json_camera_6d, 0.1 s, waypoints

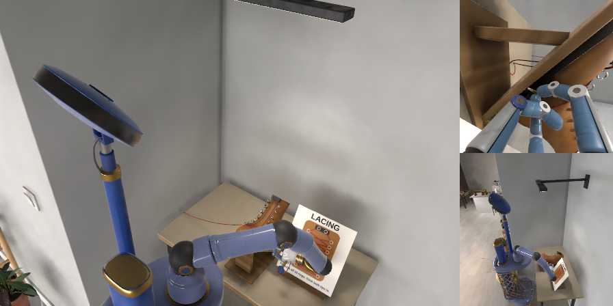R 160 396 1615, -81 -19 55, 14 -98 -14, 15, tips 0 28 99, 9 5 135, -8 3 133. Base. Camera 2174, 2 -82 -57
{"arm": {"position": [0.160, 0.396, 1.615], "rotation": [-0.565, 0.035, -0.824, 0.140, -0.981, -0.137], "gripper": 0.015, "thumb": [0.000, 0.028, 0.099], "index": [0.009, 0.005, 0.135], "middle": [-0.008, 0.003, 0.133]}, "base": [0.000, 0.000, 0.000]}

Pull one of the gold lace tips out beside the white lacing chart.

{"arm": {"position": [0.157, 0.387, 1.598], "rotation": [-0.565, 0.035, -0.824, 0.140, -0.981, -0.137], "gripper": 0.000, "thumb": [0.000, 0.028, 0.099], "index": [0.006, 0.004, 0.134], "middle": [-0.004, 0.002, 0.131]}, "base": [0.000, 0.000, 0.000]}
